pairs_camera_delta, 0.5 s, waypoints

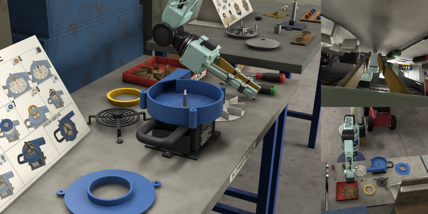R 292 -58 1549, 79 58 -21, 47 -35 81, 26. Base. Camera 603, 0 -92 -40

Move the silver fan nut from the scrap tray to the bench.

position x=+1 y=-14 z=-7 rotation rx=+12.1 ry=-8.6 rz=+20.8 | base forward=+0 left=+0 turn_left=+0.0
